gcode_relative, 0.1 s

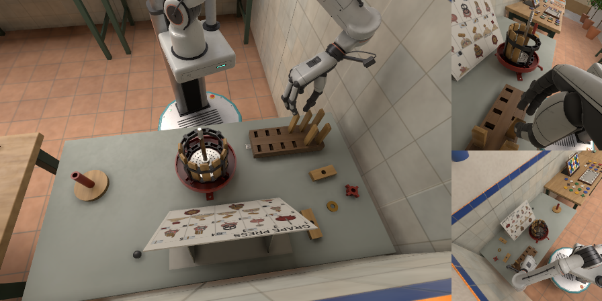R 577 267 187, 25 -7 -97, -28 -96 0, 25, tips 21 43 177, 34 89 178, 9 90 178, -14 57 94, -30 56 85. Base. Camera 945 -193 806, -44 19 -88, 39 92 0

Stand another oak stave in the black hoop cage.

G91 G1 X0.1 Y-0.2 Z-8.4 A0.1 B0.1 C0.0 S13.3
M100 (thumb) 0.0 1.8 0.0
M100 (index) 0.0 -1.5 0.0
M100 (middle) 0.0 -1.4 0.0
